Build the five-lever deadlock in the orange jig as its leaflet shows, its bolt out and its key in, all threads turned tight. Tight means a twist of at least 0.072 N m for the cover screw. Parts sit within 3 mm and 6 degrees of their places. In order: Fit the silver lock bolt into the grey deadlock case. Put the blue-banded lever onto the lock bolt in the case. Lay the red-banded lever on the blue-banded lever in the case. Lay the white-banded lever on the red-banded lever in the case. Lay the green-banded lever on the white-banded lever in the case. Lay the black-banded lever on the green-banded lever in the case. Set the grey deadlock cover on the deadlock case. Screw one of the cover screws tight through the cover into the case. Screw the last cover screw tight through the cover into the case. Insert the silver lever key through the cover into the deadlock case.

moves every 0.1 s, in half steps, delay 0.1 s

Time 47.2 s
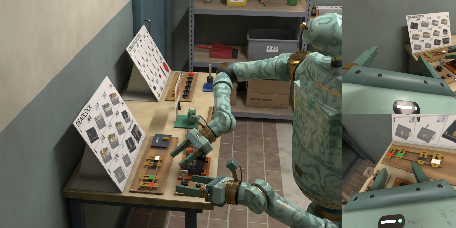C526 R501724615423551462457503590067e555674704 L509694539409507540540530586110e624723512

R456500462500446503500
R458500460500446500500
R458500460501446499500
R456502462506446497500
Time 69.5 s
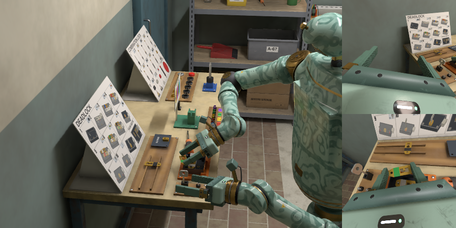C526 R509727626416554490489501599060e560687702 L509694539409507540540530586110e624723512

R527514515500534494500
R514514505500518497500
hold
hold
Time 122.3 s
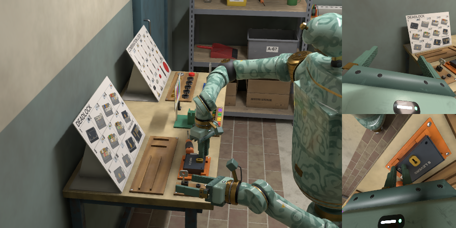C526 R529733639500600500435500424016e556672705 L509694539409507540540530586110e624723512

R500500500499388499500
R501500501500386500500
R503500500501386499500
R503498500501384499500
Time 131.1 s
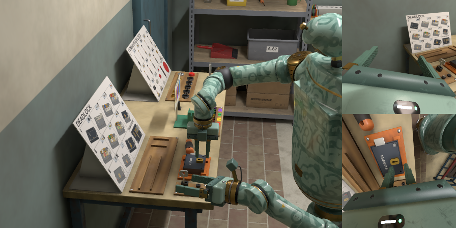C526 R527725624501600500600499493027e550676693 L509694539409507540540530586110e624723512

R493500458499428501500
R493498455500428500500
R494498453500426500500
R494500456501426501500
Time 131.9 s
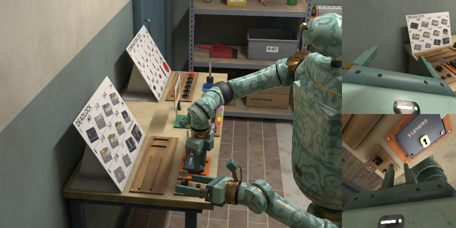C526 R523725605501600500551499586027e547683673 L509694539409507540540530586110e624723512

R494502456499426501500
R494506456500428500500e510520449
R495516459500430500500e514528447
R495528462501436501500
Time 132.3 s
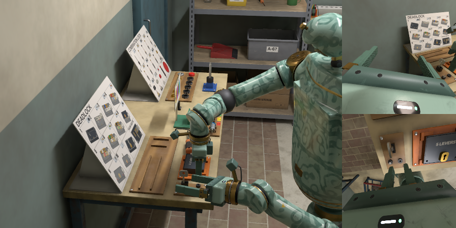C526 R522726596501600500499500600027e548686662 L509694539409507540540530586110e624723512

R496530469500448503500
R498522479499462501500
R500512489
R500502497499494501500
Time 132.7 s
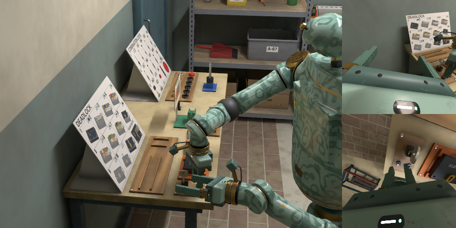C526 R521732590500600500465500594027e552692654 L509694539409507540540530586110e624723512

hold
hold
hold
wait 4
R500508500
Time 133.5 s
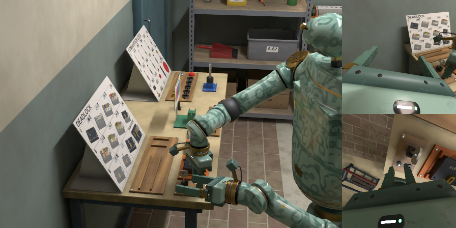C526 R521732590500600500464500593027e552692654 L509694539409507540540530586110e624723512

R500518500501500499500
R500520500
R500516500
R503510500
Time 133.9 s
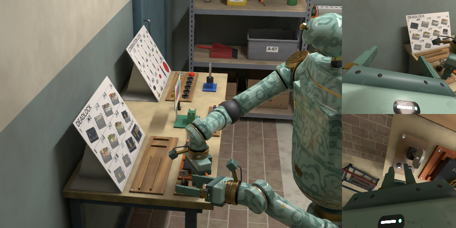C526 R521736590501600500464500593027e553693653 L509694539409507540540530586110e624723512

R503506500500498500474
hold
hold
hold
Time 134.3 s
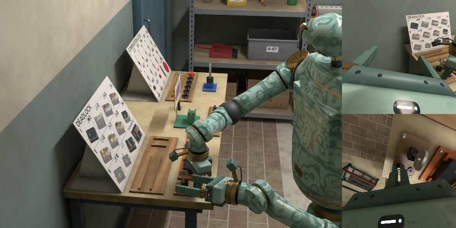C526 R521737590501600500463500593008e553694653 L509694539409507540540530586110e624723512

R500496500
R500488500
R500478500
R501464501
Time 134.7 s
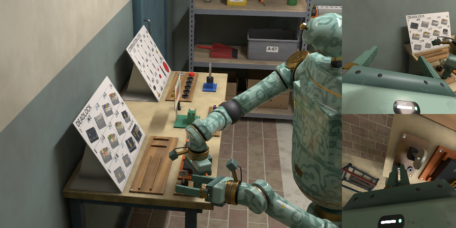C526 R521735590501600500463500593008e553694653 L509694539409507540540530586110e624723512

R502454504500496500500
R503458520500474500500
R505464538500450500500e493494534
R507478551501434499500e494496550
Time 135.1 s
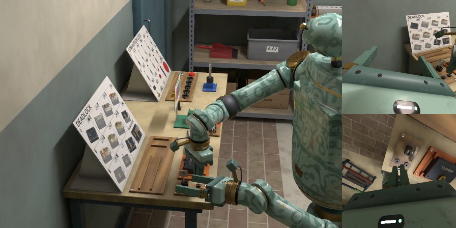C526 R522727593500600500451500587008e550690655 L509694539409507540540530586110e624723512

R509494555501426499500e499500554
R509500558501422499500e502504557
R509500558500422497500e505502556
R509500558500424497500e505500556
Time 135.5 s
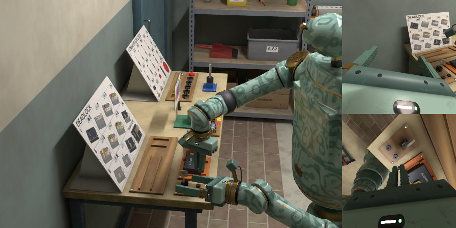C526 R523725604499600500413500549008e550690667 L509694539409507540540530586110e624723512

R509500555501424499500e507498554
R509510549501430499500e514510543
R507520545501438499500
R507520528501462499500
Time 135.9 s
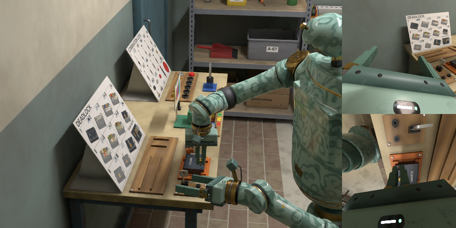C526 R525726616500600500400500497008e552691678 L509694539409507540540530586110e624723512

R502514513500484500500
hold
R501502499
R501500499
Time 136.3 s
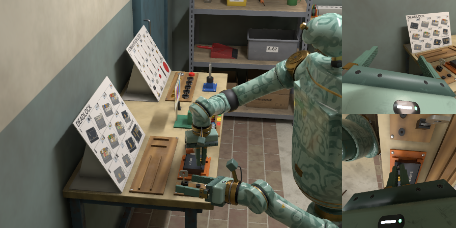C526 R525729618500600500401500485008e555694681 L509694539409507540540530586110e624723512

hold
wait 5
R501500501500500497500
R504500501498500493500
R504502501498500493500
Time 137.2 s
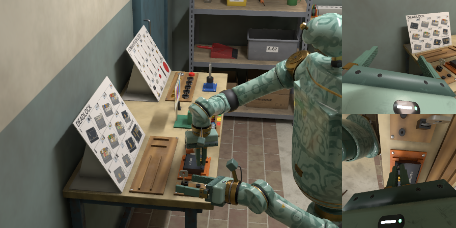C526 R525729618502600500401502485008e555694680 L509694539409507540540530586110e624723512

R503506503
R503508500
R501506499
R500506500
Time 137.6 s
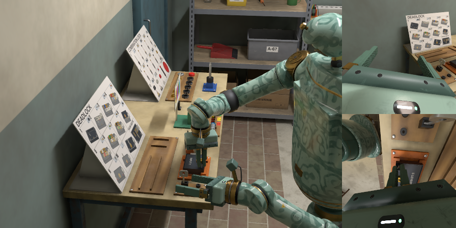C526 R526731618504600499401504485008e555695681 L509694539409507540540530586110e624723512

R501508501
R501508501
R501506499
R500504500
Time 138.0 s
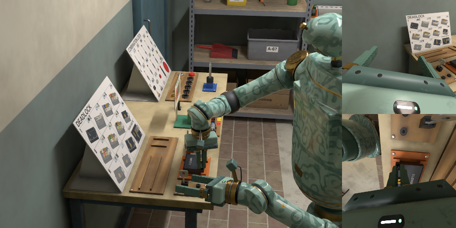C526 R526732619504600499401504485008e556696680 L509694539409507540540530586110e624723512

hold
hold
R500502500501548501500
R501502499500596503500e496488513
R500500500502614504500
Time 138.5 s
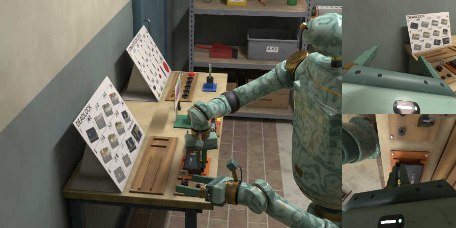C526 R526733618504600499400504499008e556696681 L509694539409507540540530586110e624723512

R501500501503620503500
R501500501503618503500e489480509
R500500500503616503500
R500500500504616501500
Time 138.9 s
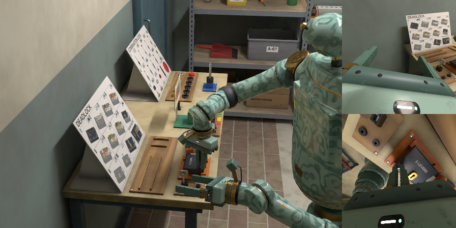C526 R526733618501600499434502575008e554692684 L509694539409507540540530586110e624723512

R500500500501616501500
R500500503501614501500e495482506
R500500503501616501500
R500500503501616501500
